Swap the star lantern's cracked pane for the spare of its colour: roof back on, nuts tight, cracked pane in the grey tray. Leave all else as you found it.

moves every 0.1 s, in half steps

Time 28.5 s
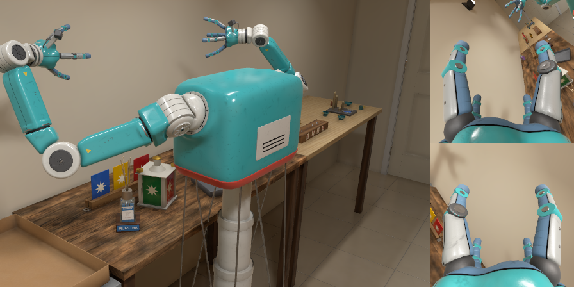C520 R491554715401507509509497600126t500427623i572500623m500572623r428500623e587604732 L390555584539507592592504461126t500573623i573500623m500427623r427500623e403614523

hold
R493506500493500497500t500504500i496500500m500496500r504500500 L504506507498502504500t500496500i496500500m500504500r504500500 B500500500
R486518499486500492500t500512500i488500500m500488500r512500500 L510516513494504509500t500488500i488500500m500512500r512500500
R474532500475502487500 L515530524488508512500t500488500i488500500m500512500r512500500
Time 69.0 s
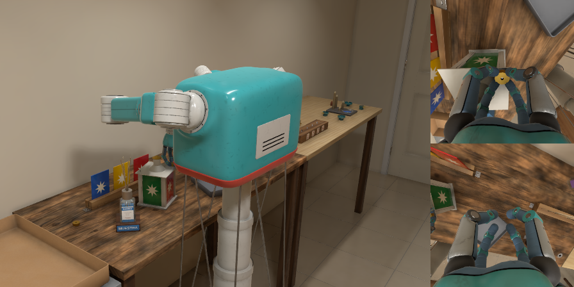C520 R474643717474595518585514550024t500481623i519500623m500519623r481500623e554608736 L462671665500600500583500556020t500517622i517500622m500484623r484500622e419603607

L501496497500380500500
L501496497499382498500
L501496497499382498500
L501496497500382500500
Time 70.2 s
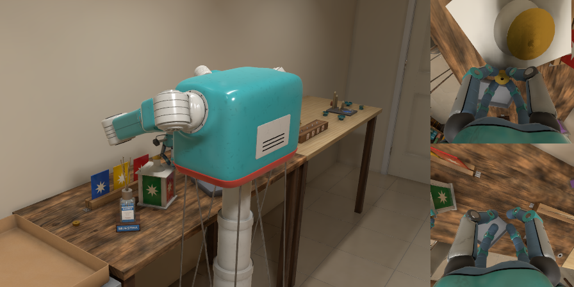C520 R474643717474595518585514550024t500481623i519500623m500519623r481500623e554608736 L462671665500600500401500489022t500517622i517500623m500482623r482500622e423618604

L502492499500570500500t500503500i503500500m500497500r497500500
L502490499500610500500
L501490497501618502500
L501492497501618502500t500501500i502500500m500498500r498500500
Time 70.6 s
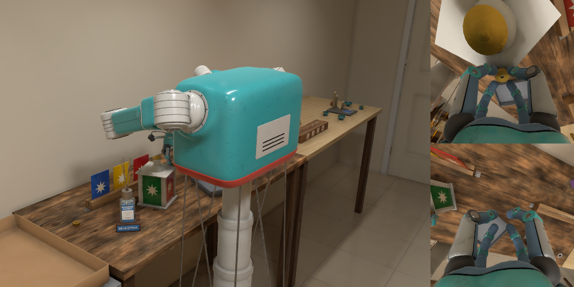C520 R474643717474595518585514550024t500481623i519500623m500519623r481500623e554608736 L462670665500600500416500555027t500520622i520500623m500480623r480500622e421613605

L502494499500618500500t500502500i502500500m500498500
L502498499500618500500t500502501r498500501
L502498499501618502500t500502501i502500501
L501496497501618502500m500499500
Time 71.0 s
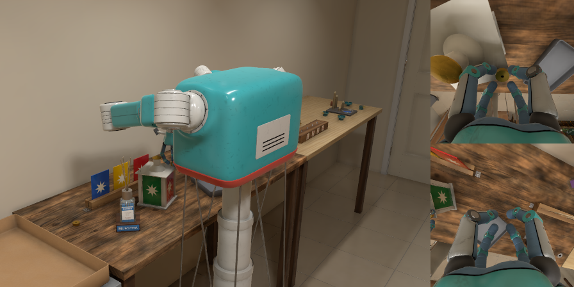C520 R474643717474595518585514550024t500481623i519500623m500519623r481500623e554608736 L462669665500600500491500600031t500522623i522500623m500478623r478500623e420607606

L501498497500618500500e498490501
L500498500500618500500
L502498499501618502500
L502496499501616502500
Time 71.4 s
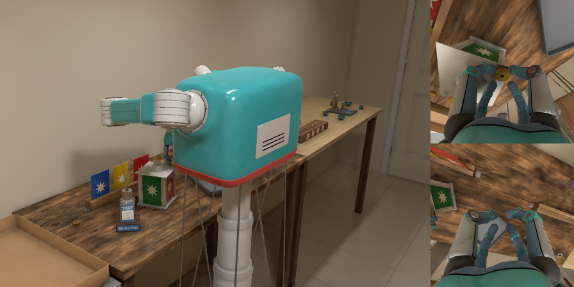C520 R474643717474595518585514550024t500481623i519500623m500519623r481500623e554608736 L462669665500600500572500570032t500523623i523500624m500477623r477500623e419604607

L502496499500618500500
L501498497500618500500
L499498498501618502500
L502498499501618502500
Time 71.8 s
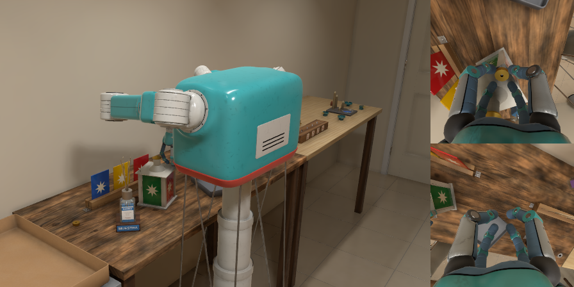C520 R474643717474595518585514550024t500481623i519500623m500519623r481500623e554608736 L462669665500600500599500488032t500523623i523500624m500477623r477500623e419600608

L502496499500618500500
L502496499500618500500
L502498499500618500500
L502502499501618502500
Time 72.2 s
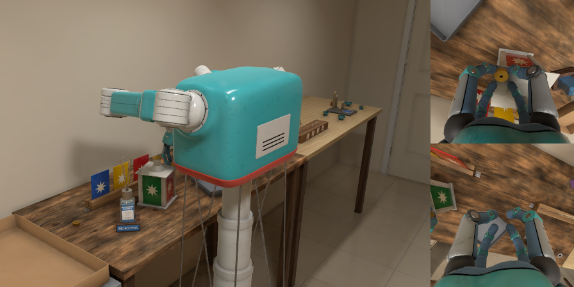C520 R474643717474595518585514550024t500481623i519500623m500519623r481500623e554608736 L462669665500600500552500415032t500523623i523500624m500477623r477500623e419597609

L502504499501618502500t500496500i495500500m500504500r505500500
L502504499500618500500t500495500i494500500m500505500r506500500
L502504499500610500500t500495500i494500500m500505500
L502502499500568500500t500495500i495500500m500505500r505500500
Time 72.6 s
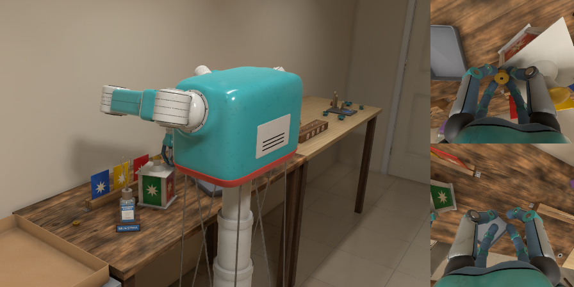C520 R474643717474595518585514550024t500481623i519500623m500519623r481500623e554608736 L462671665500600500468500405025t500518623i519500624m500480623r481500624e420595610

L502500499500524500500t500498499i495500498m500505498r505500498
Lt500494497i489500494m500511495r512500494
Lt500490494i483500490m500516491r517500490
L501498497500490500500m500516491
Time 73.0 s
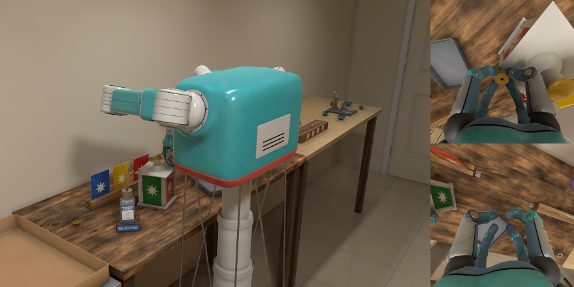C520 R474643717474595518585514550024t500481623i519500623m500519623r481500623e554608736 L462671665500600500458500409020t500516622i516500623m500482623r483500623e420595610

L501496497500450500500t500490495r517500491
L501496497500406500500i484500491m500516492r517500491
L501496497500386500500e497514495
L501496497500382500500t500490494i482500490m500517490r518500490
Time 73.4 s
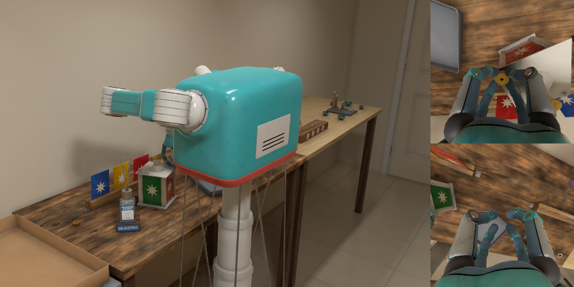C520 R474643717474595518585514550024t500481623i519500623m500519623r481500623e554608736 L462671665500600500516500401020t500516622i516500623m500483622r483500623e419597609

L499496498499382498500
L499496498499382498500
L501496497500382500500
L501496497500382500500
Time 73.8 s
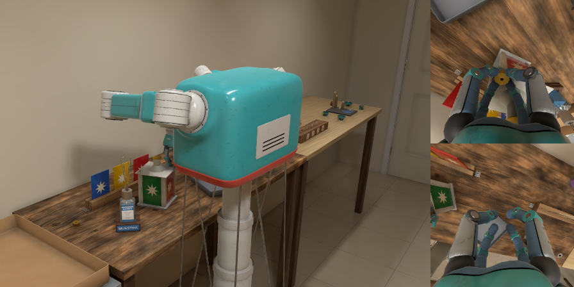C520 R474643717474595518585514550024t500481623i519500623m500519623r481500623e554608736 L462671665500600500587500451020t500516622i516500623m500483622r484500622e419599608

L499496498499382498500
L499496498499382498500e502522496
L501496497500380500500m500516492
L501496497500382500500
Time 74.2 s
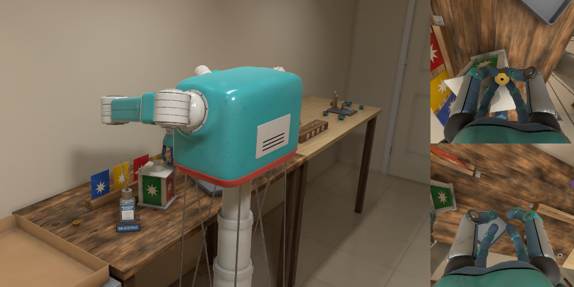C520 R474643717474595518585514550024t500481623i519500623m500519623r481500623e554608736 L462671665500600500593500538020t500516622i516500623m500483622r484500622e419603607

L501496497499382498500
L501496497499382498500
L501496497500382500500
L501496497500382500500
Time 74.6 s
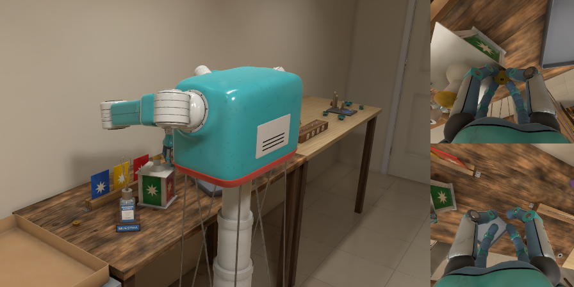C520 R474643717474595518585514550024t500481623i519500623m500519623r481500623e554608736 L462671665500600500529500596020t500516622i516500622m500483622r484500622e420607606

L501496497499382498500
L501496497499382498500
L501496497499382498500e507530493
L502496499499382498500
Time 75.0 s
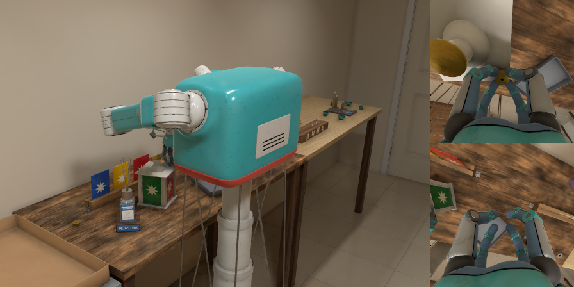C520 R474643717474595518585514550024t500481623i519500623m500519623r481500623e554608736 L462671665500600500443500582020t500516622i516500622m500483622r483500622e421612605

L503496498500382500500
L503496498500382500500t500492496i487501493m500512494r514501493
L502496499499382498500t500497499i495500498m500504498r505500498
L502496499499398498500t500501500i501500500m500499500r499500500
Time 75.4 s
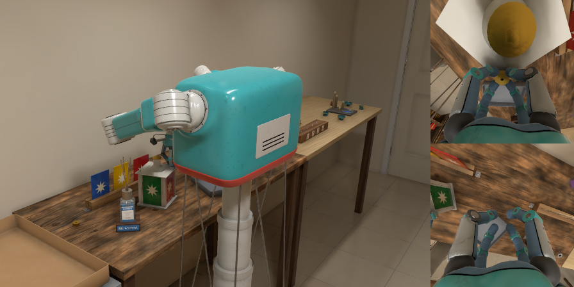C520 R474643717474595518585514550024t500481623i519500623m500519623r481500623e554608736 L462671665500600500400500507021t500516622i517500622m500482622r483500623e423618603

L503494498500480500500t500502500i502500500m500498500r498500500
L502490499501570502500t500503500i503500500m500497500r497500500
L502488499501612502500m500498500
L502490499501616502500
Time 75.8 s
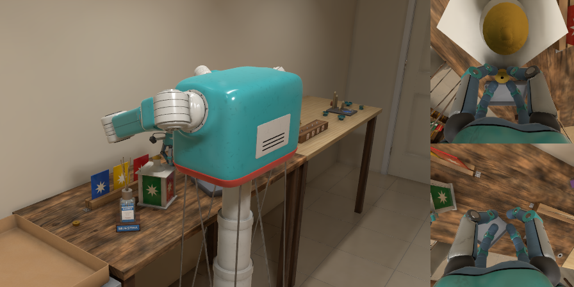C520 R474643717474595518585514550024t500481623i519500623m500519623r481500623e554608736 L462670665500600500406500535026t500519622i519500623m500480622r480500623e422615604

L502494499501618502500t500501500i502500500r498500500
L501496497500618500500t500502500i502500500m500499500r498500500e493480504
L501496497500618500500t500502501i502500500m500498501
L500498500501618502500t500502501i502500500
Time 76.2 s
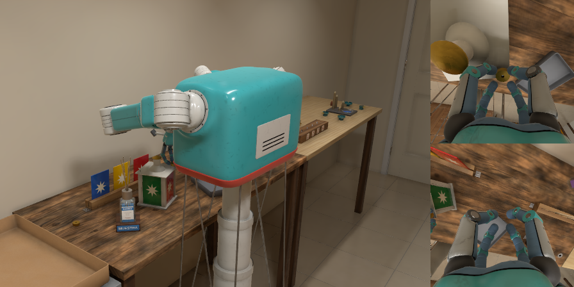C520 R474643717474595518585514550024t500481623i519500623m500519623r481500623e554608736 L462669665500600500469500595029t500521622i521500623m500479622r478500623e420610605

L500498500501618502500
L502498499501618502500t500501500r499500500
L501496497501618502500m500499500
L499496498500616500500
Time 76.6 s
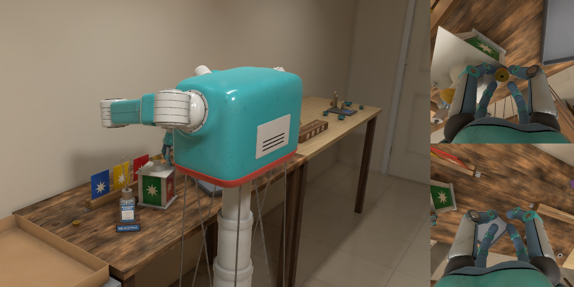C520 R474643717474595518585514550024t500481623i519500623m500519623r481500623e554608736 L462669665500600500555500584032t500523623i523500623m500478623r477500623e419604607

L502498499500618500500
L502498499501618502500
L502498499501618502500
L502496499501618502500
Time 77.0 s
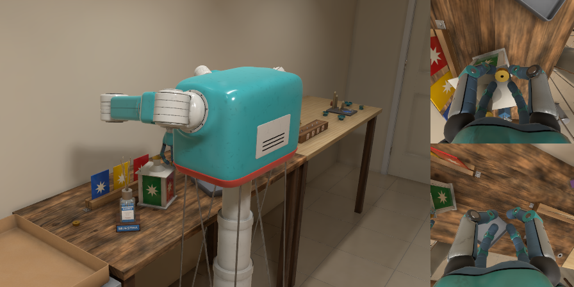C520 R474643717474595518585514550024t500481623i519500623m500519623r481500623e554608736 L462669665500600500600500510032t500523623i523500623m500477623r477500623e419600608

L502496499500618500500
L502498499500618500500
L500498500501618502500e501498502
L501498497501618502500
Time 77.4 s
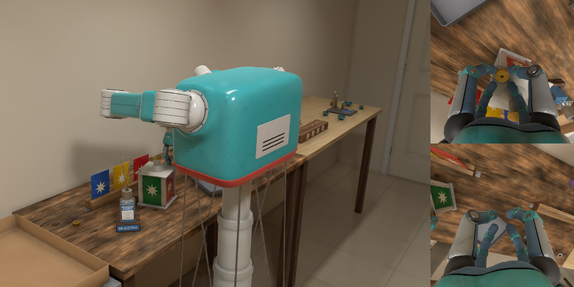C520 R474643717474595518585514550024t500481623i519500623m500519623r481500623e554608736 L462669665500600500570500429032t500523623i523500623m500477623r477500623e419598609

L501500497500618500500
L502504499500618500500t500497500i497500500m500504500r504500500
L502506499501618502500t500496500i496500500m500505500
L502504499501610502500t500496500r504500500
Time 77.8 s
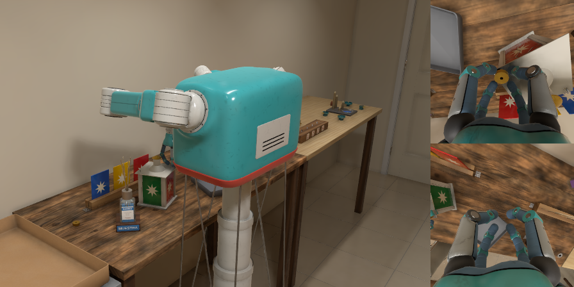C520 R474643717474595518585514550024t500481623i519500623m500519623r481500623e554608736 L462671665500600500488500401028t500521623i521500623m500479623r479500623e419597609

L502500499500568500500t500496500i496500500m500505500r505500500
L502500499500524500500t500496500i496500500m500500499
Lt500499500i499500500m500503499r501500500
Lt500496498i493500497m500509496r507500497
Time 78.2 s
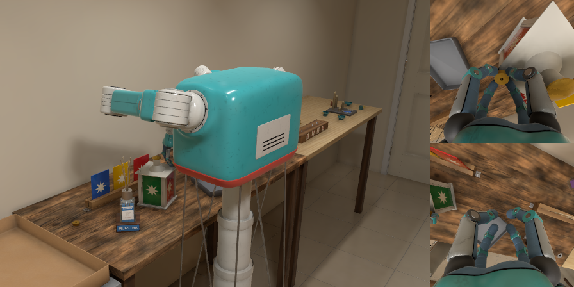C520 R474643717474595518585514550024t500481623i519500623m500519623r481500623e554608736 L462671665500600500458500409023t500517623i518500623m500481623r482500623e420596609

L502498499500492500500t500492495i487500493m500515493r513500493
L502498499500450500500t500490494i484500491m500518491r516500491
L501496497500406500500
L501496497500386500500r515500492
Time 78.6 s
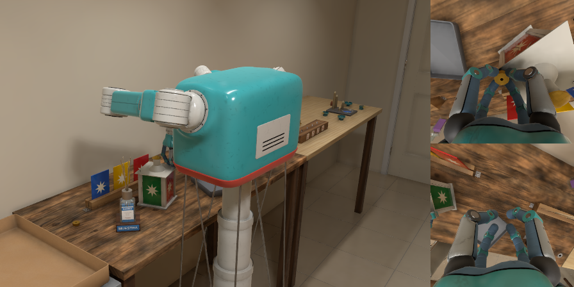C520 R474643717474595518585514550024t500481623i519500623m500519623r481500623e554608736 L462671665500600500494500400020t500516622i517500622m500483622r484500622e420597609

L502496499499382498500i484500492m500517491
L502496499499382498500t500490495i483500491m500518490r516500491
L502496499500382500500m500518491
L502496499500382500500
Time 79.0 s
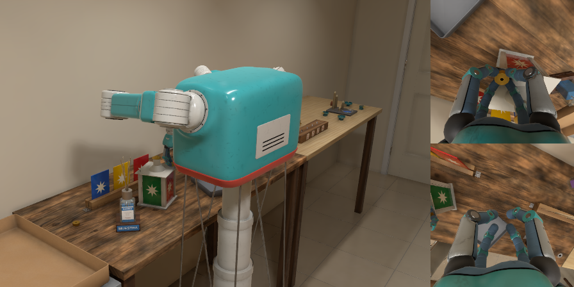C520 R474643717474595518585514550024t500481623i519500623m500519623r481500623e554608736 L462671665500600500574500432020t500516622i517500622m500483622r484500622e420599609

L501496497500380500500e499520494
L499496498499380498500
L501496497499382498500
L501496497500382500500
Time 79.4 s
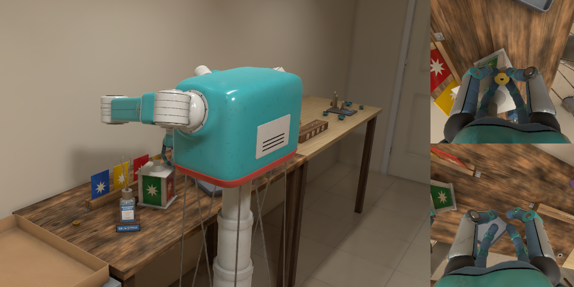C520 R474643717474595518585514550024t500481623i519500623m500519623r481500623e554608736 L462671665500600500599500516020t500516622i517500622m500483622r484500622e419603608

L501496497500382500500
L501496497500382500500
L499496498500382500500
L501496497499382498500
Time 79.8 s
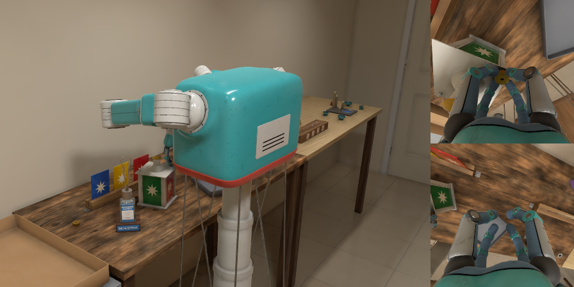C520 R474643717474595518585514550024t500481623i519500623m500519623r481500623e554608736 L462671665500600500550500587020t500516622i517500622m500484622r484500622e420606607

L501496497499382498500e506528494
L502498499500382500500
L502498499500382500500
L502498499500382500500
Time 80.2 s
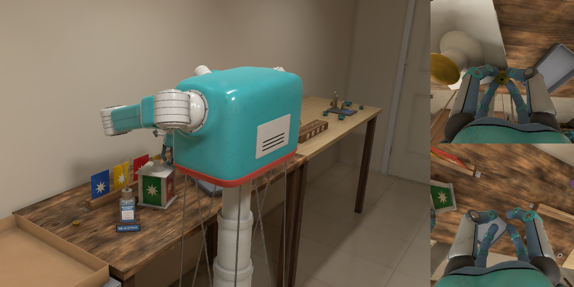C520 R474643717474595518585514550024t500481623i519500623m500519623r481500623e554608736 L462671665500600500463500593020t500516622i517500622m500483622r484500622e421612605

L502498499499382498500
L502498499499382498500
L502496499500382500500
L502496499500382500500
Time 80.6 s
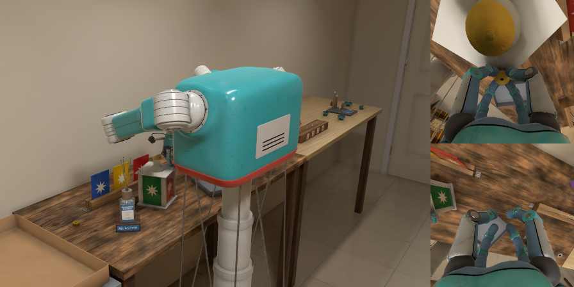C520 R474643717474595518585514550024t500481623i519500623m500519623r481500623e554608736 L462671665500600500404500529020t500516622i517500622m500483622r484500622e422617604

L502496499500390500500
L502494499500432500500
L502490499500476500500
L502484499
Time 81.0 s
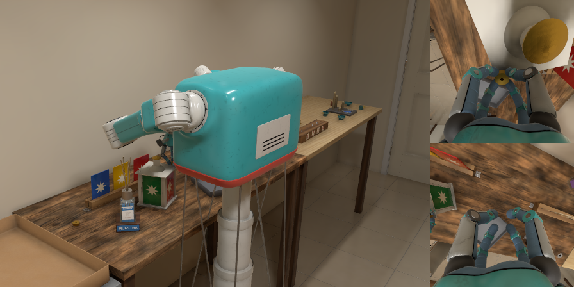C520 R474643717474595518585514550024t500481623i519500623m500519623r481500623e554608736 L462670665500600500403500476020t500516622i517500622m500483622r484500622e424620603

L502482499e500500500
L502486499
L502490499
hold
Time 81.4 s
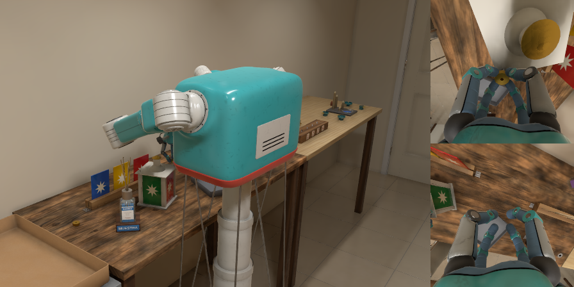C520 R474643717474595518585514550024t500481623i519500623m500519623r481500623e554608736 L462668665500600500403500476020t500516622i517500622m500483622r484500622e424620603

hold
Lt500489494i483501491m500517491r516501492
hold
L502496499
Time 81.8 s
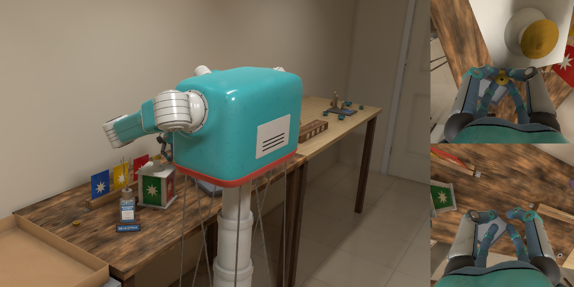C520 R474643717474595518585514550024t500481623i519500623m500519623r481500623e554608736 L462668665500600500403500476020t500516622i517500622m500483622r484500622e424620603

L502488499
L502474499
L501450497502502499500
L501426497504504500500
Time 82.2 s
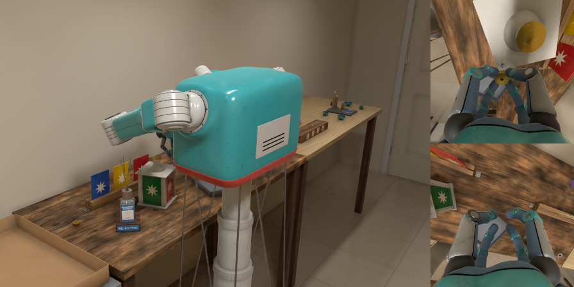C520 R474643717474595518585514550024t500481623i519500623m500519623r481500623e554608736 L462660665500600501403501477020t500516622i517500622m500483622r484500622e423617604

L499404494511506503500e469438503
L493392488522512505500e456432490
L476402468533518508500i483501491r516501492
L458422446535522511500i483501491r516501492
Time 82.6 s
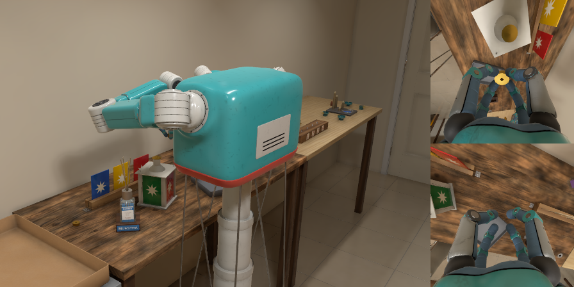C520 R475643717474595518585514550024t500481623i519500623m500519623r481500623e554608736 L458639661496598521401499488020t500516622i517500622m500483622r484500622e414606600

L436452427526522512500i483501491r516501492
L421478417513520513500i483501491r516501492
L415492411502520515500i483501491r516501492
L415498411493520516500i483501491r516501492
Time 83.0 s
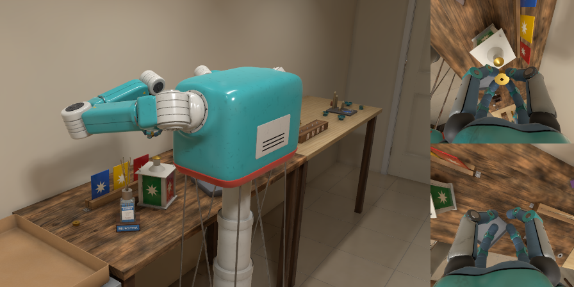C520 R474643717474595518585514550024t500481623i519500623m500519623r481500623e554608736 L440634643490595530401489503020t500516622i517500622m500483622r484500622e400603578

L412498411491520515500i483501491r516501492
L415498411491520515500i483501491r516501492
L415498411489520516500i483501491r516501492
L413498413488520515500i483501491r516501492
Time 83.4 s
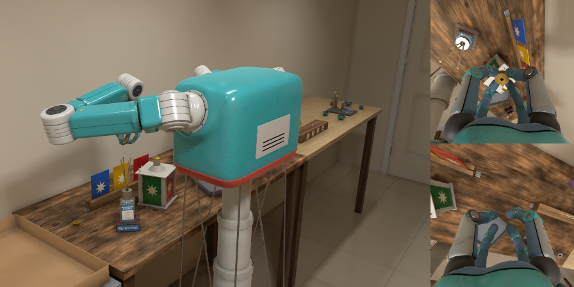C520 R474643717474595518585514550024t500481623i519500623m500519623r481500623e554608736 L420635623483596524404478520020t500516622i517500622m500483622r484500622e394598551

L412498411488520515500i483501491r516502492
L413498413488520515500i483502491r516502492
L413500413487520513500i483502491r516502492
L414504414487520513500i483502491r516502492
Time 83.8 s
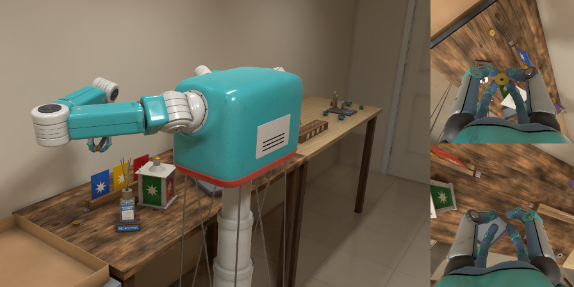C520 R474643717474595518585514550024t500481623i519500623m500519623r481500623e554608736 L400635603477596518411472536020t500516622i517500622m500483622r484500622e397591525

L423522425487520513500i483502491r516502492
L438548437487520510500i483502491r516502492
L459580460491520508500i483502491r516502492
L479604478493520507500i483502491r516502492
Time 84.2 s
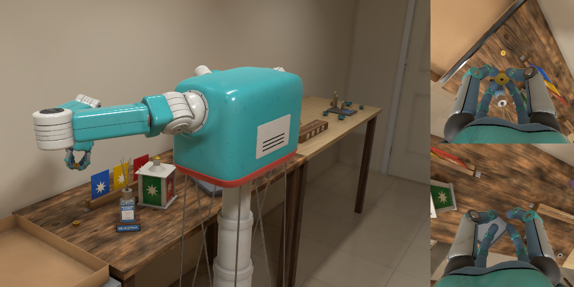C520 R474643717474595518585514550024t500481623i519500623m500519623r481500623e554608736 L388649591473595514420470552020t500516622i517500622m500483622r484500622e403589512

L493616493493522504500i483502491r516502492
L499620498494522501500i483502491r516502492
L500620500491522494500i483502491r516502492
L500618500486522485500i483502491r516502492
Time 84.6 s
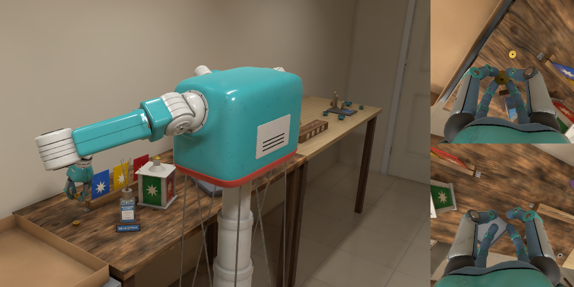C520 R474643717474595518585514550024t500481623i519500623m500519623r481500623e554608736 L387677591479597511429477567020t500516622i517500622m500483622r484500622e404603514

L498612501484520477500i483502491r516502492
L498604501483518473500i483502491r516502492
L498584501486514478500i483502491r516502492
L500566500491512485500i483502491r516502492
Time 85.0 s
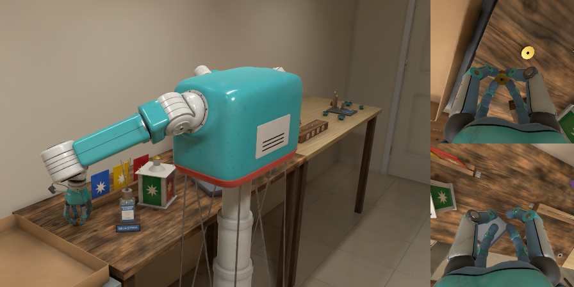C520 R474643717474595518585514550024t500481623i519500623m500519623r481500623e554608736 L388699591498600501436497577020t500516622i517500622m500483622r484500622e403615523

L500548500496508493500i483502491r516502492
L500534500499504498500i483502491r516502492
L500524500i483502491r516502492
L502516499t500492496i487501493m500513494r512502494
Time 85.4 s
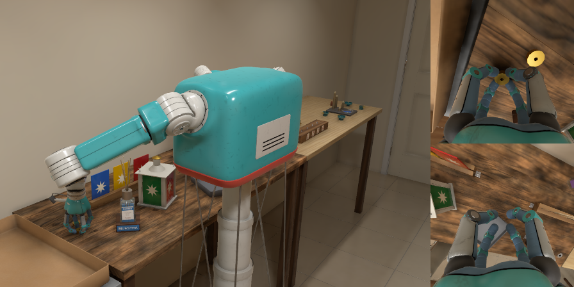C520 R474643717474595518585514550024t500481623i519500623m500519623r481500623e554608736 L388706591500600500438500579020t500516622i517500622m500483622r484500622e404620527

L502508499t500497499i495501498m500505498r504501498
Lt500501500i501500500m500499500r499500500
Lt500502500i502500500m500498500r498500500
Lt500503500i503500500m500497500r497500500
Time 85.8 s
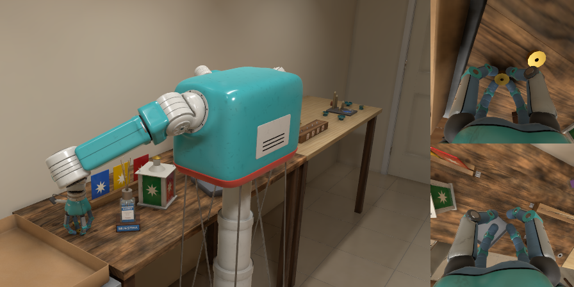C520 R474643717474595518585514550024t500481623i519500623m500519623r481500623e554608736 L388707591500600500438500579024t500518622i519500622m500481623r482500622e404621528

Lt500503500i503500500m500497500r497500500
L502500499t500503500i503500500m500497500
L502498499t500503500i503500500m500494500r496500500
L502490499t500510501i510500501m500486501r488500501
